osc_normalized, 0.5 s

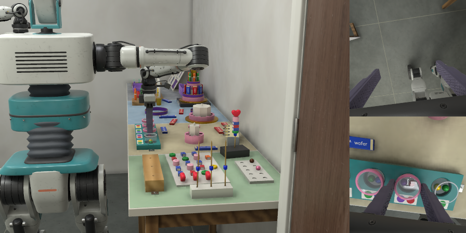R 291 -377 53, 0 0 -100, -100 0 0, 59. L 405 173 311, 0 0 -100, 0 -100 0, 128. Base. Camera -1486 -282 556, 96 -11 -24, -12 -99 0

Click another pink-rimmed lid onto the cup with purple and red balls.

[0.000, 0.001, 0.100, 0.000, 0.000, 0.000, 0.18, 0.000, 0.000, 0.000, 0.000, 0.000, 0.000, -1.00, 0.000, 0.000, 0.000]
